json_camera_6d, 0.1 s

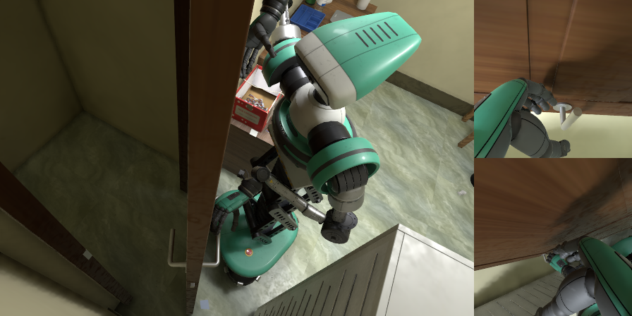R 46 -252 835, 7 96 -28, -76 23 60, 96, tips 15 -12 123, 21 106 124, 4 106 125, -13 107 122, -28 104 102. L -45 238 1060, -12 98 17, 89 3 45, 57, tips 15 -11 125, 21 -83 126, 4 -83 126, -12 -83 121, -28 -85 109. Camera 2062, 14 -52 -84
{"right": {"position": [0.046, -0.252, 0.835], "rotation": [-0.642, -0.173, -0.747, -0.764, 0.230, 0.603], "gripper": 0.096, "thumb": [0.015, -0.012, 0.123], "index": [0.021, 0.106, 0.124], "middle": [0.004, 0.106, 0.125], "ring": [-0.013, 0.107, 0.122], "little": [-0.028, 0.104, 0.102]}, "left": {"position": [-0.045, 0.238, 1.060], "rotation": [-0.436, -0.201, 0.877, 0.892, 0.032, 0.451], "gripper": 0.057, "thumb": [0.015, -0.011, 0.125], "index": [0.021, -0.083, 0.126], "middle": [0.004, -0.083, 0.126], "ring": [-0.012, -0.083, 0.121], "little": [-0.028, -0.085, 0.109]}}

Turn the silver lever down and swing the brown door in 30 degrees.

{"right": {"position": [0.047, -0.252, 0.835], "rotation": [-0.641, -0.172, -0.748, -0.764, 0.231, 0.602], "gripper": 0.096, "thumb": [0.015, -0.012, 0.123], "index": [0.021, 0.106, 0.124], "middle": [0.004, 0.106, 0.125], "ring": [-0.013, 0.107, 0.122], "little": [-0.028, 0.104, 0.102]}, "left": {"position": [-0.014, 0.221, 1.048], "rotation": [-0.470, -0.118, 0.875, 0.882, -0.010, 0.472], "gripper": 0.063, "thumb": [0.015, -0.008, 0.125], "index": [0.021, -0.086, 0.126], "middle": [0.004, -0.086, 0.126], "ring": [-0.012, -0.086, 0.121], "little": [-0.027, -0.088, 0.109]}}
